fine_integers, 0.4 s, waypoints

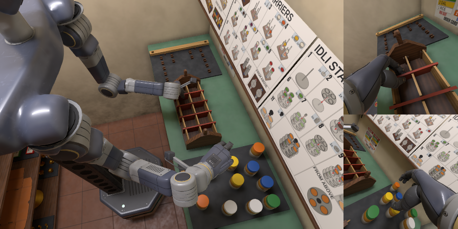R 479 -265 242, 32 20 -93, 80 48 37, 71, tips 15 4 125, 23 90 126, 6 90 125, -10 40 66, -21 39 60. L 457 164 60, 32 -2 -95, 6 -100 4, 1, tips 15 -38 125, 23 -53 126, 6 -55 125, -10 -43 56, -22 -42 51. Base. Camera 308 -485 944, 6 52 -85, 97 -22 -6
47911,-26469,24219,14350,25393,4943,7092,1514,390,12477,2340,8992,12561,619,8973,12523,-988,3996,6578,-2114,3906,5955,45723,16422,6004,30653,1083,5023,111,1453,-3763,12467,2335,-5284,12594,599,-5465,12503,-1023,-4295,5599,-2194,-4196,5090,0,0,0

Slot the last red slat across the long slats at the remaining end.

47256,-27358,23544,15178,25012,4659,6757,1514,590,12477,2340,8692,12561,619,8673,12523,-1073,4012,6611,-2135,3910,5924,45730,16409,5831,30647,1083,5027,0,1753,-4864,12067,2134,-4480,12293,599,-5065,12303,-1059,-4245,5573,-2138,-4153,5126,5,-3,-1
